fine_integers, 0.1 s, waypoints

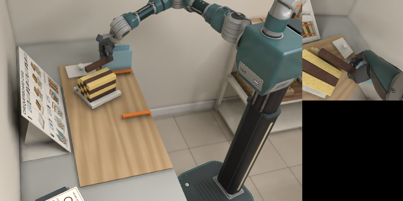R 459 -536 169, -4 12 -99, 21 -97 -12, 17, tips 15 31 124, 23 63 125, 6 63 125, -10 42 56, -22 42 51. Base. Camera 975 659 1128, -41 -61 -68, -87 48 10
45883,-53605,16938,-30013,-3280,409,1714,1508,3078,12396,2346,6287,12546,573,6296,12501,-984,4242,5585,-2170,4169,5053,0,0,0

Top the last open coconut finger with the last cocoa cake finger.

46086,-53552,15230,-30044,-3143,388,259,1513,3781,12197,2290,5828,12428,646,5961,12405,-988,4326,5588,-2097,4088,5117,11,-2,1
